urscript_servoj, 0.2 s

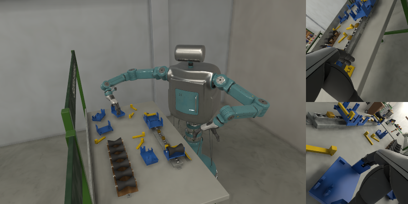R joints 54 81 -49 76 122 -79 -84, 426 -498 69, 0 -1 -100, 33 94 -1, 96, tips 15 -14 121, 21 107 123, 4 102 125. L joints 45 68 -34 109 99 -72 -41, 442 296 87, 0 0 -100, -34 94 0, 96, tips 15 22 118, 21 -115 119, 5 -115 120. Torso joints 278. Base. Camera 1491 703 849, -72 -55 -42, -59 81 -5
servoj([0.9390, 1.4184, -0.8601, 1.3241, 2.1206, -1.3739, -1.4588]) # right
rq_move(0) # right
set_thumb([0.015, -0.014, 0.121]) # right
set_index([0.021, 0.107, 0.123]) # right
set_middle([0.004, 0.102, 0.125]) # right
servoj([0.7938, 1.1909, -0.5880, 1.9030, 1.7278, -1.2507, -0.7234]) # left
rq_move(0) # left
set_thumb([0.015, 0.022, 0.118]) # left
set_index([0.021, -0.115, 0.119]) # left
set_middle([0.005, -0.115, 0.120]) # left
set_torso([0.278])
set_base([0.000, 0.000, 0.0000])

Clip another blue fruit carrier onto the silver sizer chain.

servoj([0.9648, 1.4440, -0.8334, 1.4863, 2.1217, -1.4599, -1.4609]) # right
rq_move(19) # right
set_thumb([0.014, -0.009, 0.123]) # right
set_index([0.021, 0.102, 0.125]) # right
set_middle([0.004, 0.096, 0.125]) # right
set_thumb([0.016, 0.022, 0.118]) # left
set_base([0.000, 0.000, -0.0002])
